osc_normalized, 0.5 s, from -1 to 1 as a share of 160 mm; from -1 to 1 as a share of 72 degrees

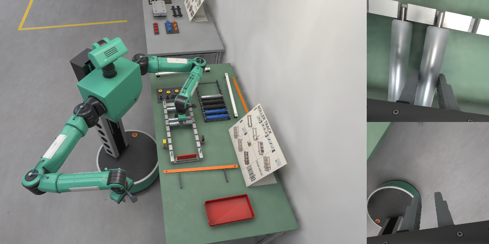R 489 -479 192, 0 0 -100, -2 -100 0, 22. L 449 141 66, 0 0 -100, 62 -79 0, 29. Base. Camera 908 -717 1350, -28 54 -80, 87 49 3

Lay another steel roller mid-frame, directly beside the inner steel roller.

[0.000, 0.000, 0.000, 0.000, 0.000, 0.000, 0.59, -0.002, 0.000, -0.123, 0.000, 0.000, 0.000, 1.00, 0.000, 0.000, 0.000]
